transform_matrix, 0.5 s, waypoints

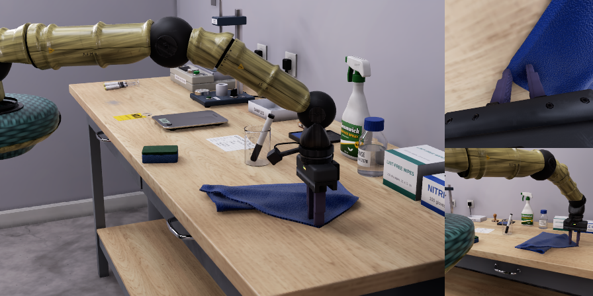R 661 -313 15, 2 -1 -100, 15 99 0, 25. Camera 29 -1416 536, 35 89 -28, 93 -36 -1
matrix: -0.989 0.148 0.020 0.661 0.148 0.989 -0.008 -0.313 -0.021 -0.005 -1.000 0.015; gripper: 0.025

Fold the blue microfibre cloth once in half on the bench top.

matrix: -0.989 0.148 0.020 0.661 0.148 0.989 -0.008 -0.313 -0.021 -0.005 -1.000 0.012; gripper: 0.014
